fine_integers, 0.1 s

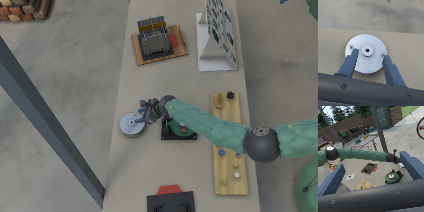R 688 -109 561, 44 89 -7, 89 -45 -12, 110. L 1131 324 109, 75 10 -65, 14 -99 0, 49. Camera 589 1027 1484, 29 -47 -83, -92 -37 -10
68773,-10943,56092,-16328,-8878,-14123,11000,113125,32447,10871,-27993,-1895,-12794,4870

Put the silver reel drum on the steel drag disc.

68812,-11009,56022,-16313,-8878,-14129,11000,116717,33474,9258,-28168,-1316,-13005,4870
